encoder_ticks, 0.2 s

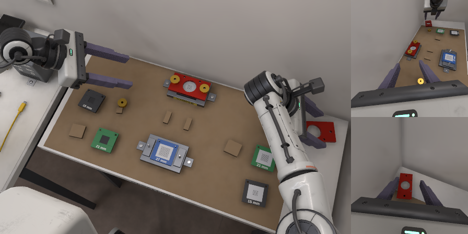R joints 101 5 -121 51 77 -89 -70, 668 -236 55, 29 -62 -73, -90 -43 0, 74. L joints 73 75 -66 106 -72 52 -26, 541 257 115, 49 -59 -64, -76 -64 0, 67. Torso joints 287. Camera 252 -98 844, 31 22 -92, 51 -86 -4
3202,2100,673,2626,2925,1039,1253,74,2875,2903,1298,3249,1227,2639,1750,67,287

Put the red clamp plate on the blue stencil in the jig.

3185,2085,650,2608,2900,1070,1243,74,2877,2903,1299,3248,1228,2640,1750,67,286
